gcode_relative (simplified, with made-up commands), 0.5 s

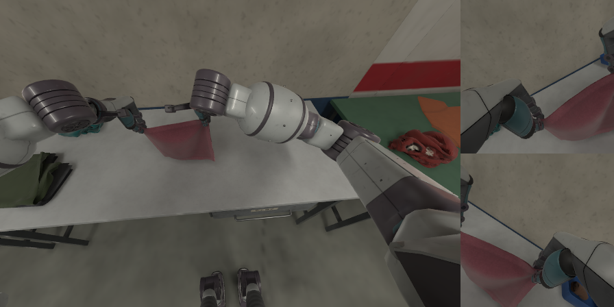R 613 47 1077, 13 6 -99, 99 5 13, 0, tips 21 50 154, 31 64 155, 7 63 154. L 598 285 1082, 15 -5 -99, -99 -6 -14, 0, tips 22 -47 153, 31 -64 155, 6 -51 149. Base. Head -6 54. Camera 156 -7 1486, 58 -6 -81, -10 -100 0

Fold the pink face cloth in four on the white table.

G4 P0
